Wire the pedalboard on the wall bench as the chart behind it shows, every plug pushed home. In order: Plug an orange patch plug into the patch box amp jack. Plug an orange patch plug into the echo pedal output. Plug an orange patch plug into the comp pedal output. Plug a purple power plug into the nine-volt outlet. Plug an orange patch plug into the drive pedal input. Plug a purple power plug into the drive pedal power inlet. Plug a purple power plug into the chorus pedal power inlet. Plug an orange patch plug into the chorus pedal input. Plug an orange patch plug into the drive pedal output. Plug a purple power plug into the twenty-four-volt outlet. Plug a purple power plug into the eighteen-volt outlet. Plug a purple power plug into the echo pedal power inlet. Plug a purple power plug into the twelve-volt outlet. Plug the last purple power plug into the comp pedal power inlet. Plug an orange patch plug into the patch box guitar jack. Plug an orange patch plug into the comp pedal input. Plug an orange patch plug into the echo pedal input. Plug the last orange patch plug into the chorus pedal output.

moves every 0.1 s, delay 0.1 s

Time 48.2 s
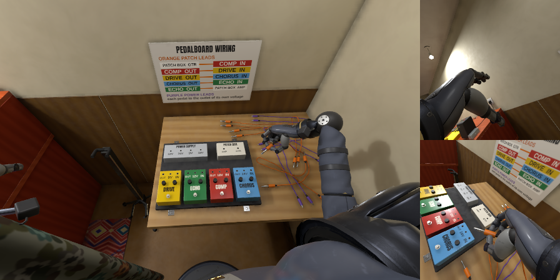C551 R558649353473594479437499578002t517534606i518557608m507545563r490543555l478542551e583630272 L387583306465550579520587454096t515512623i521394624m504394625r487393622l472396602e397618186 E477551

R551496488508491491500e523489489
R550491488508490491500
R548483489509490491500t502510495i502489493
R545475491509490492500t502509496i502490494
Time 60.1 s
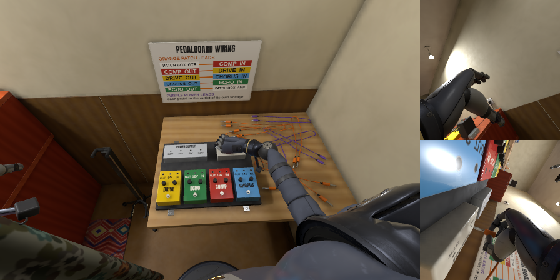C551 R512666379462536585408497461002t518534606i518557608m507545562r490543555l478542551e570634274 L387583306465550579520587454096t515512623i521394624m504394625r487393622l472396602e397618186 E477551

R500504500
R500504500
R500504500
hold
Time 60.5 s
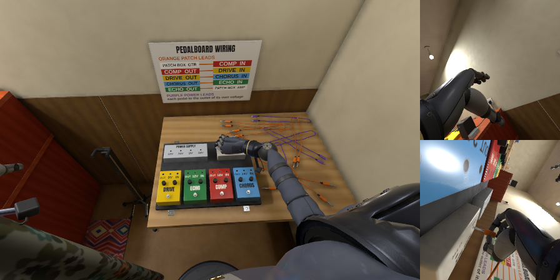C551 R512668379462536585408497461002t518534606i518557608m507545563r490543555l478542551e570634275 L387583306465550579520587454096t515512623i521394624m504394625r487393622l472396602e397618186 E477551

Rt501511495i503488492
Rt501513494i503486491
Rt502515493i504484490
Rt502518491i504482488
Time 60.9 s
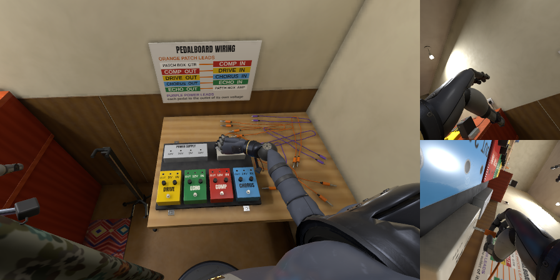C551 R512668379462536585408497461002t517535605i518557608m507545563r490543555l478542551e570634275 L387583306465550579520587454096t515512623i521394624m504394625r487393622l472396602e397618186 E477551

R501498499t503520489i505480486
R501495499
R503495498t502518490i504482487
R506498495t502513494i503485491m500500499l501500499
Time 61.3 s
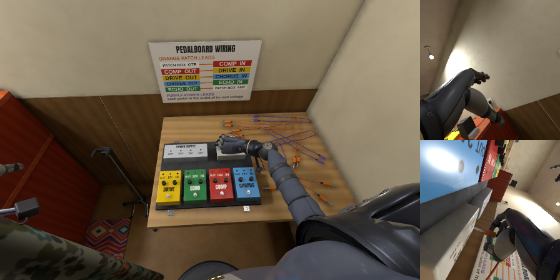C551 R512666378463536585408497461001t517535605i518557608m507545563r490543555l478542551e571634274 L387583306465550579520587454096t515512623i521394624m504394625r487393622l472396602e397618186 E477551

R507500493t501509496i502489494
R506500494t501508496i502490494
R504500497t501509496
Rm500500501l500500501
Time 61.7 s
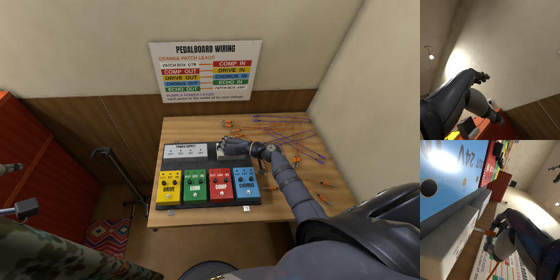C551 R515666376463536585408497461002t517534606i519557608m507545562r490543555l478542550e572634272 L387583306465550579520587454096t515512623i521394624m504394625r487393622l472396602e397618186 E477551

hold
R500500500
hold
R499502499
R499503499
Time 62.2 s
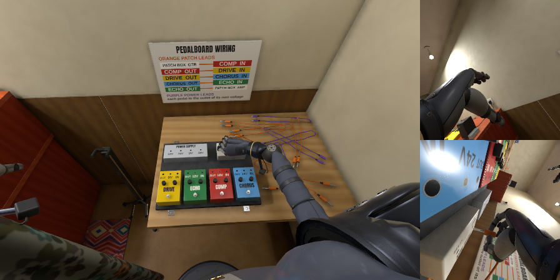C551 R515666376462536585408497461002t517534606i519557608m507545563r490543555l478542551e573634271 L387583306465550579520587454096t515512623i521394624m504394625r487393622l472396602e397618186 E477551

R499503500
R499503500
R500503500
R500504500
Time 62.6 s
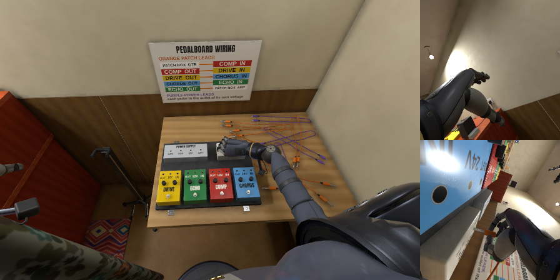C551 R514668376462536585408497461002t517534606i519557608m507545563r490543555l478542551e572634271 L387583306465550579520587454096t515512623i521394624m504394625r487393622l472396602e397618186 E477551

hold
Rt502511495i502488493
Rt502510495
R501500500
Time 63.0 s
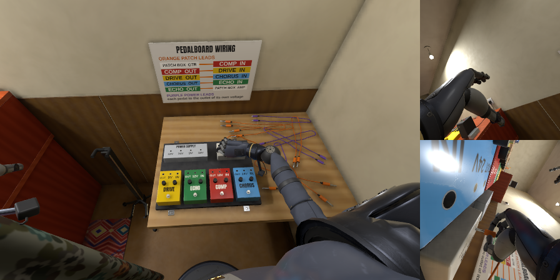C551 R514668376462536585408497461002t519534606i525557609m507545563r490543555l478542551e571634271 L387583306465550579520587454096t515512623i521394624m504394625r487393622l472396602e397618186 E477551

Rt500513494i494487492
Rt500515492i493486490
R503501500500500499500t501516491i497483488
Rt502515493
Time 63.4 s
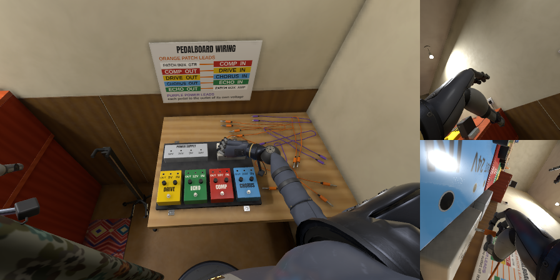C551 R515669376462536585408497461001t517535605i519558609m507545563r490543555l478542551e572634271 L387583306465550579520587454096t515512623i521394624m504394625r487393622l472396602e397618186 E477551

Rt502510496i502487492m500500499
R499500501t501509497i502489494
R499500502
R499501503
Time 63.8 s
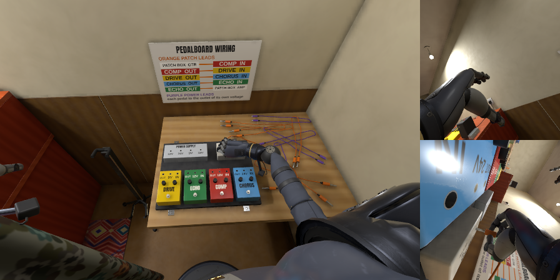C551 R515669376463536585408497461002t517535605i518558609m507545562r490543555l478542551e572634272 L387583306465550579520587454096t515512623i521394624m504394625r487393622l472396602e397618186 E477551

R498502503
R498502503
R498502503
R499502502
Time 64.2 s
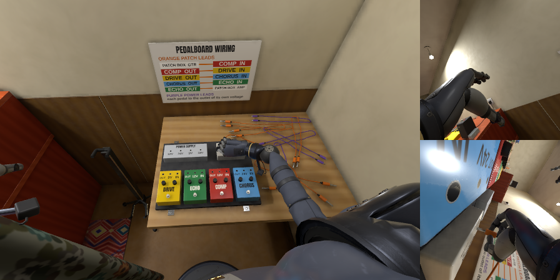C551 R514670378463536585408497461002t516535606i518558609m507545562r490543555l478542551e570634273 L387583306465550579520587454096t515512623i521394624m504394625r487393622l472396602e397618186 E477551

R501503501
hold
Rt503511495i503487492m500500501
Rt503513493i503485490
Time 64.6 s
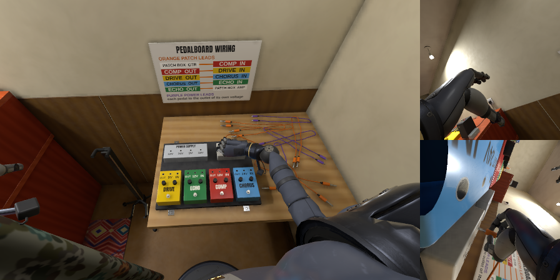C551 R514670378463536585408497461002t516535605i518558609m507545562r490543555l478542551e570634273 L387583306465550579520587454096t515512623i521394624m504394625r487393622l472396602e397618186 E477551

Rt503515492i504483489
R500501501t503518490i504481487
R499501502t503519489i504479485
R498502503
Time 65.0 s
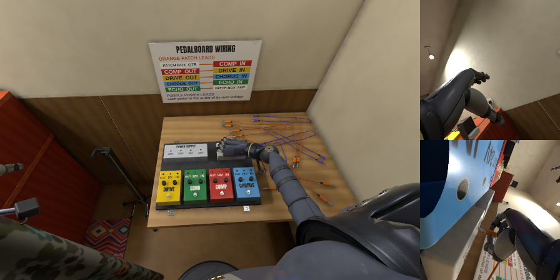C551 R514670378463537585408497461001t517536605i518557609m507545563r490543555l478542551e570634273 L387583306465550579520587454096t515512623i521394624m504394625r487393622l472396602e397618186 E477551

R499503502t504519490
R500504502
R501506502
R501508502
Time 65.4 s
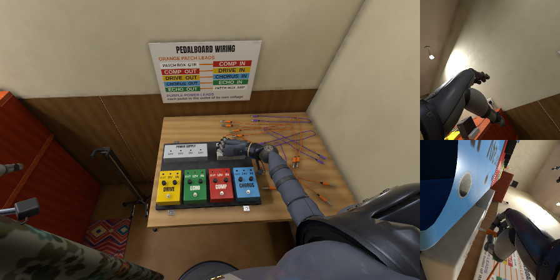C551 R514671379463536585408497461000t517536604i519558609m507545563r490543555l478542551e569634275 L387583306465550579520587455096t515512623i521394624m504394625r487393622l472396602e397618187 E477551

R501510501
R501512501
R501513502
R501509503
